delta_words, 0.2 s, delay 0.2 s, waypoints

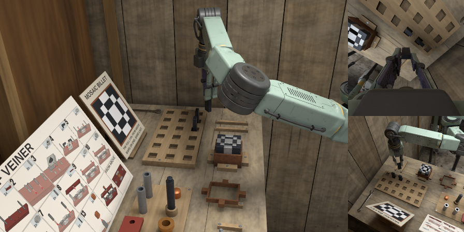R 94 519 1109, -1 100 0, -46 -1 89, 24. Base. Camera 675, -2 48 88, 100 4 0

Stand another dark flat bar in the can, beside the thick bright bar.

R right 15 down 1 near 63 ccw 18 close 24 B500500500
